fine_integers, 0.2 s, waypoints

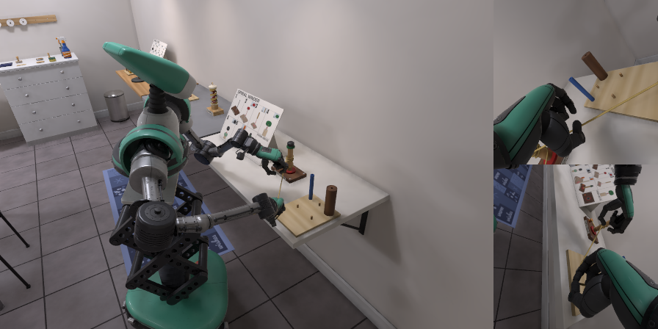R 442 -239 57, 30 9 -95, 9 99 13, 0, tips 18 40 107, 19 53 109, 7 45 63, -10 43 56, -22 42 51. L 494 -18 113, 32 -5 -95, -90 29 -32, 5, tips 17 -32 106, 18 -61 108, 7 -43 74, -10 -40 66, -21 -39 59. Base. Camera 299 -1115 840, 5 85 -52, 100 -8 -4
44219,-23936,5732,1622,28284,1631,0,1812,4046,10684,1872,5331,10908,666,4456,6279,-1009,4326,5576,-2171,4183,5082,49362,-1811,11347,-17097,23333,-3339,465,1738,-3248,10636,1804,-6113,10762,658,-4312,7440,-983,-4027,6595,-2135,-3935,5939,0,0,0

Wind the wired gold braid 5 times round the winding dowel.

44072,-24456,5696,1620,28283,1629,0,1857,5191,9923,2140,4120,10073,666,4461,6275,-1014,4294,5569,-2100,4099,5152,49377,-1836,11336,-17092,23324,-3343,458,1767,-3271,10619,1796,-6114,10764,655,-4320,7459,-984,-4030,6578,-2151,-3956,5954,2,-5,-1
